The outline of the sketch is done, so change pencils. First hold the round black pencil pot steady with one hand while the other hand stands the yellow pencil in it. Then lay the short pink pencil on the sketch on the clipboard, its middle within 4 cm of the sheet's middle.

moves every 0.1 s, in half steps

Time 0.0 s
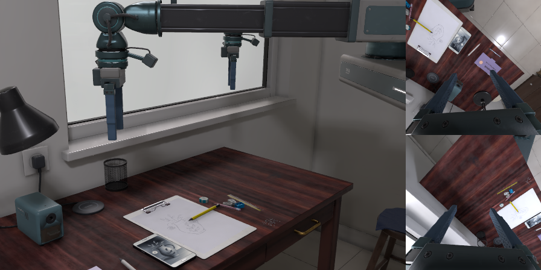C516 R528566639500600500501500400080e549503624 L453566480500600500501500400080e477503479

R502496498500500500460 L502496498500500500460
R498496487498496502460 L498496512504504503460
R493496470495490507460 L490496533507508507460
R487496447490484512500 L479494561510516514500
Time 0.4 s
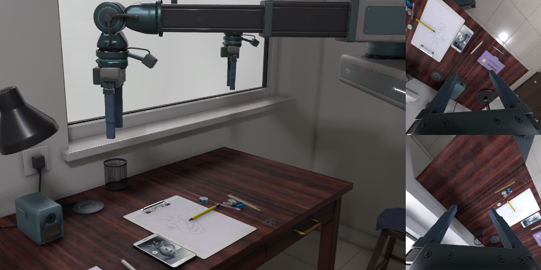C516 R527566635497600497506497400076e549503623 L451566484497600503497503400069e478503481

R485494424487476516500 L473492584515524519460
R482492409485472518461 L468488600516526521466
R481488405484472520500 L467486602516526523500
R480486407484472521500 L467482604516528525500
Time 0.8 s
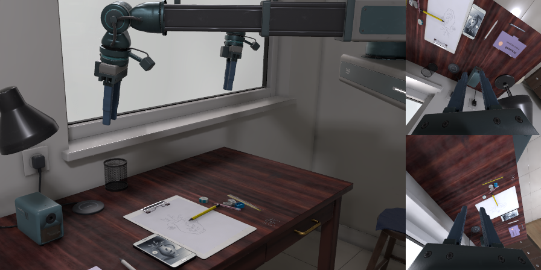C516 R523565616486598485526489404030e553503614 L444564505483597516477512404028e479503491

R480484407486472522500 L467478604515528527500
R480482407488472522500 L467476604515526527500
R481480405487472524500 L467472602515526527500
R480476407487474526500 L467470602513526529500
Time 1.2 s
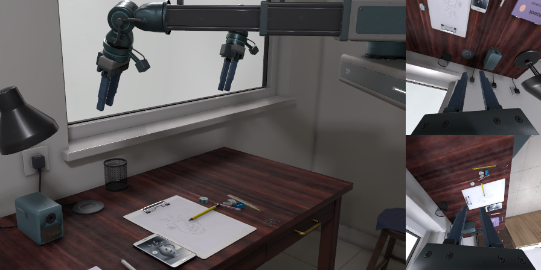C516 R518561596475593472547487413030e556503604 L436560527470590531456515412028e480503502

R480474407487474526500 L467466604511524530500
R480472407489474526500 L467464604511522530500
R481470405491474527500 L467460602510524532500
R480468407491476529500 L468458600510522532500
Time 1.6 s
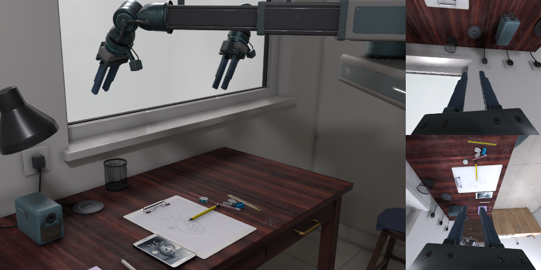C516 R513556577464585460565492424030e559503594 L429553549457579543438509422028e480503515

R482466411493478527500 L470458598508520532500
R485472428494482523500 L475462581505516527500
R491478450495488517500 L484472554505512519500
R497486473496492509500 L493482529504506511500
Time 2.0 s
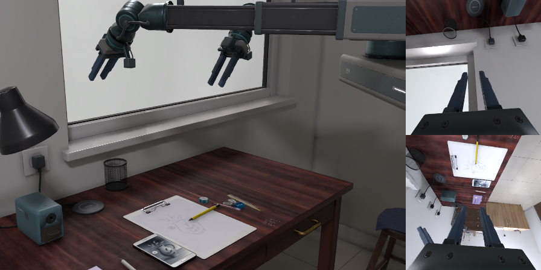C516 R510552563457577453574500433030e561503586 L424547564449570551429501429028e479503525

R500492488 L498490512
L502494502
hold
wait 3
R504496499 L505496497
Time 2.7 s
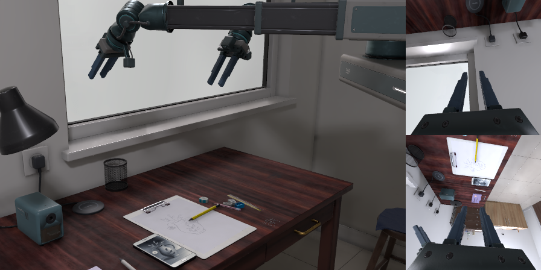C516 R510551563457577452575500433030e561503586 L424546565449569551429500429028e479503526

R506496499
hold
L502496498
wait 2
R502500498 L502500498
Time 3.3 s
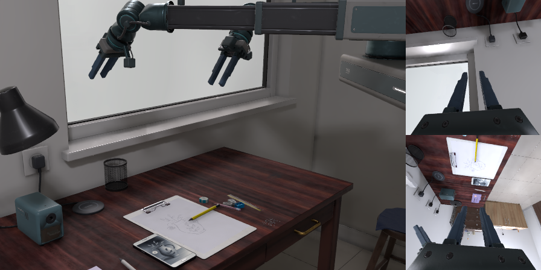C516 R510551563457576452575500433030e561503586 L424546565449569551429500429028e480503525

R502508498e500510500 L502506498e500510500
R502516498e500518500 L502514498e500518500
R502522500e500526500 L502520498e500526500
R502528500500500502500e502532500 L502528500e500532500
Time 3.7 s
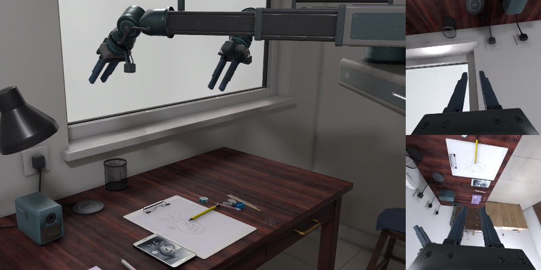C516 R510555563457577452575500433030e561506586 L424551565449569551429500429028e480506525

R502536498e502540500 L502534500e500540500
R502542498e498542498 L502540498e498542500
R502548498e496544497 L502546498e498544502
R502554498e494544497 L502552498e495544503
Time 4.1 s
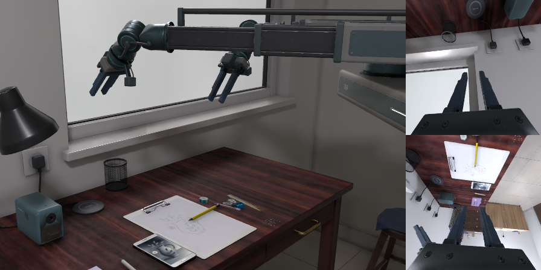C516 R510565563457577452575500433030e561515586 L424560565449569551429500429028e480515525

R502554500e494544497 L502554500e495544505
R502552500e496546497 L502550498e496546501
R502550498e496544497 L502548498e498544502
R502550498e498546498 L502548498e500546500
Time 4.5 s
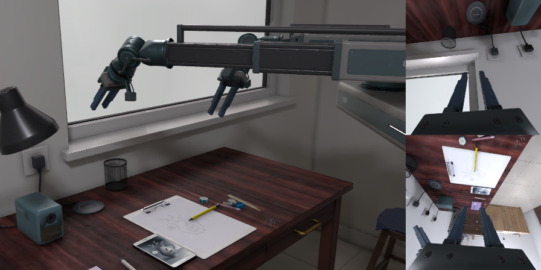C516 R510575563458578453575500433030e561525585 L424571565450570551429500429028e479525526

R502548498e498546500 L502546498e500546500
R502550498e498546500 L502548498e498546502
R502552498e496546497 L502550498e498546502
R502552498e496546499 L502550500e498546502
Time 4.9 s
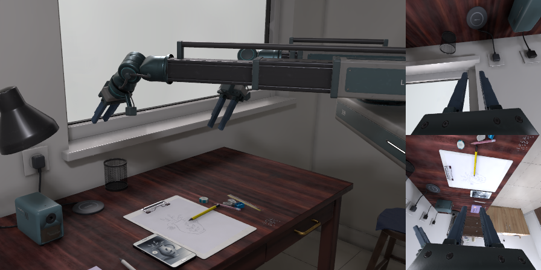C516 R510586562458578453575500433030e561535585 L424581565450570550429500429028e479535526

R502550500e498544500 L502548500e498544502
R502550500e498546500 L502548498e498546500
R502548500e498544500 L502546498e500544498
R502550498e498546500 L502546498e500546500
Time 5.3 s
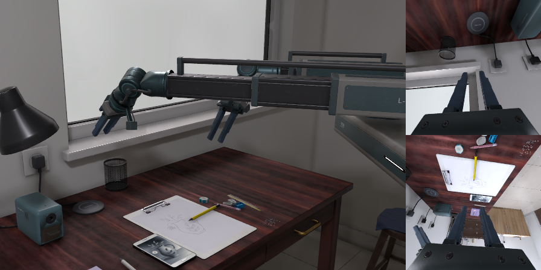C516 R510595563458577453575500433030e561545585 L424591565450570551429500429028e479545526

R502550498e498544498 L502548498e498544500
R500550498e496546497 L502548498e498546502
R500550500e496546499 L502548498e498546502
R502550500e498544500 L502548500e498544502
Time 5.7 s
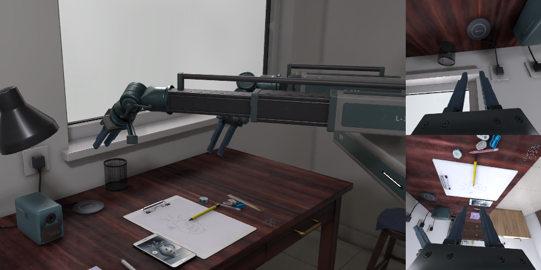C516 R510605563458578453575500433030e561555585 L424601565450570551429500429028e479555526

R502552498e498546498 L502548500e498546502
R502550498e498544498 L502548500e498544502
R502550498e498546500 L502548498e498546500
R502548500e500546500 L502546498e498546500
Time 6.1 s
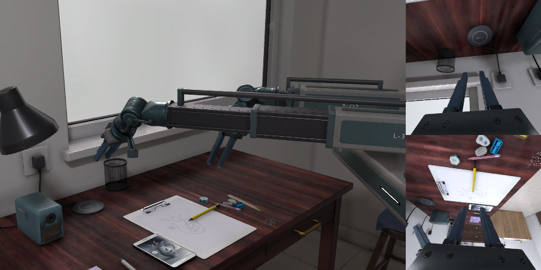C516 R510615562458578453575500433030e561565585 L424611565450570551429500429028e479565526

R502550500e498546500 L500548498e498546500
R502550500e498546500 L500548498e498546500
R502550498e498544498 L502548498e498544500
R502548498e498544500 L502546498e500544500
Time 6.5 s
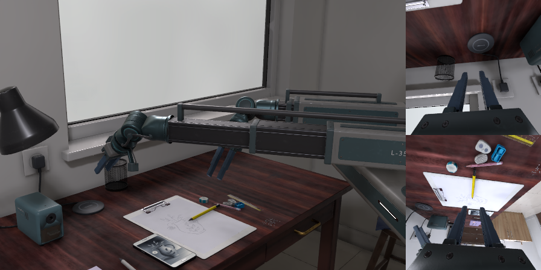C516 R510625563458577453575500433030e561575585 L424621565450570551429500429028e479575526

R502548498e498546500 L502546500e500546500
R500550500e498546500 L502548500e498546502
R500550500e496544499 L502548500e498544502
R502548498e498546500 L502546498e498546500
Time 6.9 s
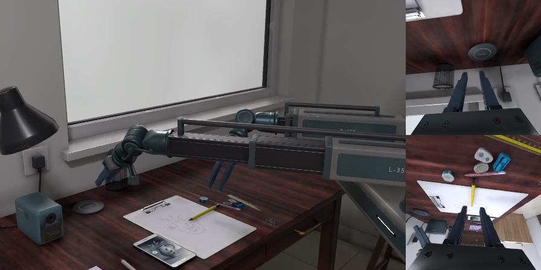C516 R510635563458577453575500433030e561585585 L424631565450570551429500429028e479585526

R502544498e502546500 L502542498e500546498
R502536500e504544503 L502534498e503544496
R502528500e502534502 L500526500e502534498
R502518500e500522500 L500516500e500522500
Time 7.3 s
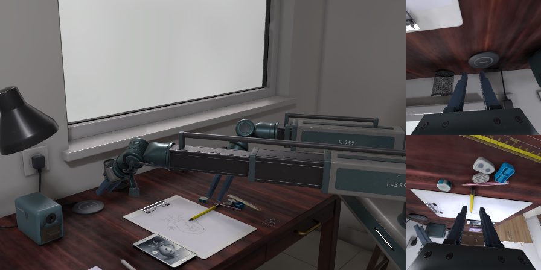C516 R510643563457576452575500433030e561594586 L424638565449569551429500429028e480594525

R502510500e498512500 L502506500e500512500
L502500498
hold
hold
R500500498502500498500
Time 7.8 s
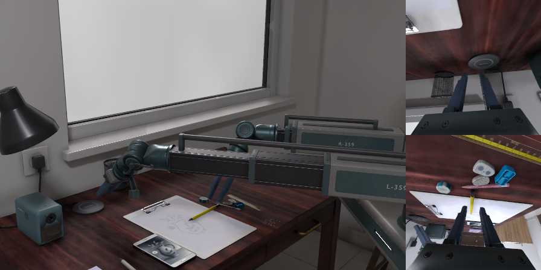C516 R510644563457576452575500433030e561596586 L424639565449569551429500429028e480596525

R498504500505500497500
R496508499505500495500
R496508499507500495500
R498510500507500495500
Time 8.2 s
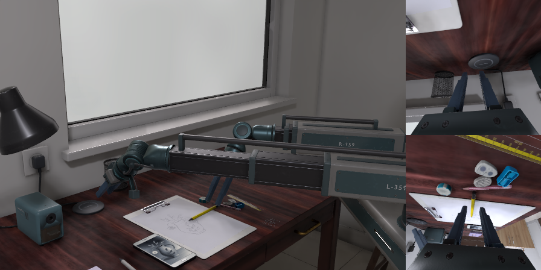C516 R509646563460580455575500433030e559596585 L424639565449569551429500429028e480596525

R498508500507500495500
R496508499507500495500
R496508499505500493500
R498510500507500493500
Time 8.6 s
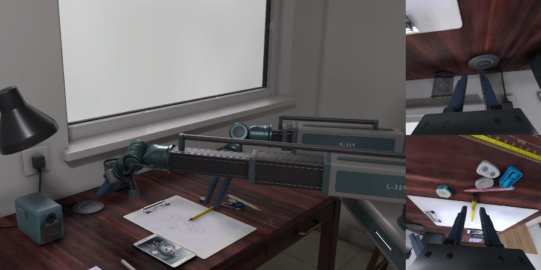C516 R508648563464584459574500433030e556596583 L424639565449569551429500429028e480596525

R500510500509500494500
R502510500507502493500
R502508500507502493500
R500506498505500495500
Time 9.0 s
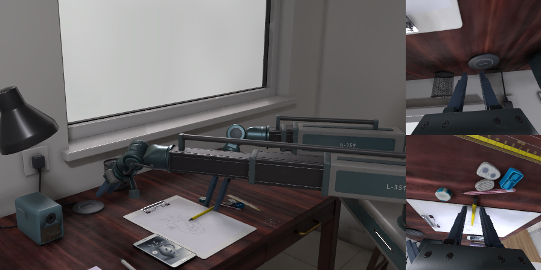C516 R508651563467588464574500433030e554596581 L424639565449569551429500429028e480596525

R502504498505498495500
R502504500505500495500
R502496500500500500500
hold
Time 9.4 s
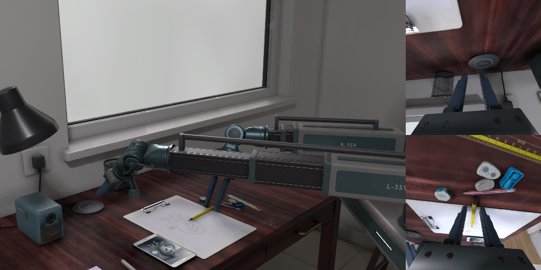C516 R508651563469588465574500433030e552596580 L424639565449569551429500429028e480596525

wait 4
R500496498500500500500
hold
hold
R502496500
hold
hold
R502498498500500500470
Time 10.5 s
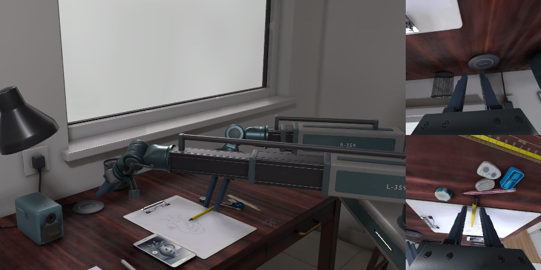C516 R508651563468588464574499433030e553596580 L424639565449569551429500429028e480596525

R502498498502500500500
hold
hold
hold
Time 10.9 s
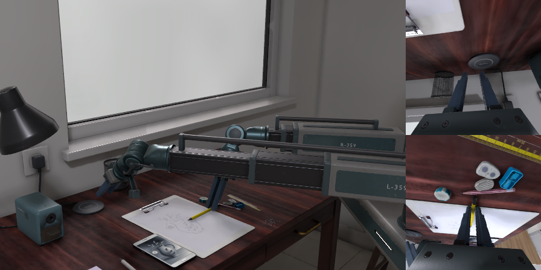C516 R508651562468588465574500433009e553596580 L424639565449569551429500429028e480596525

hold
hold
R483490513495500505500
R467480526488502510500
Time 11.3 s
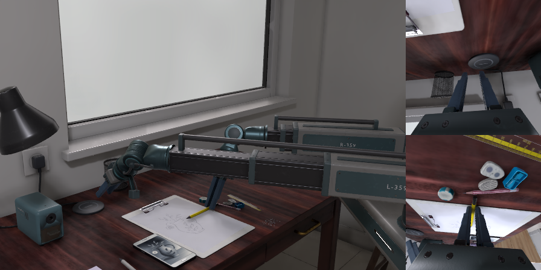C516 R506650564466587463574500433009e552596581 L424639565449569551429500429028e480596525

R455470537477510512500
R450462540472518511500
R453464536471524505500
R460468529473528501500
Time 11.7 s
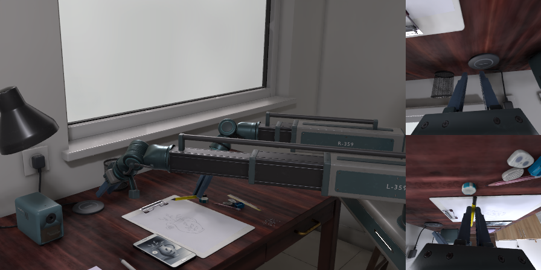C516 R496644572456576452564489424009e548596593 L424639565449569551429500429028e480596525

R467472523474528497500
R474474520472528495500
R476476518473528493500
R479476516473528491500
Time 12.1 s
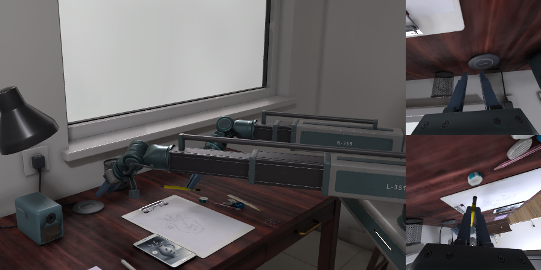C516 R490639576449569448547471416009e545596599 L424639565449569551429500429028e480596525

R479478516473528491500
R479478516473528491500
R481478513473528491500
R484478511474526489500
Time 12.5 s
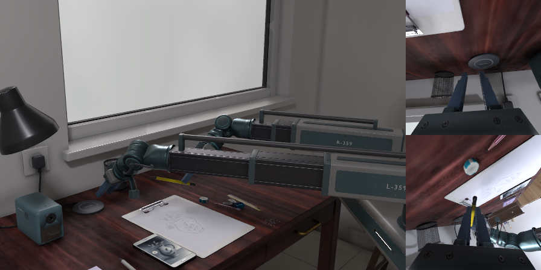C516 R485635580443562446526452416009e544596603 L424639565449569551429500429028e480596525

R483478513474526489500
R483478515471526491500
R483476513471524491500
R483476513471524491500
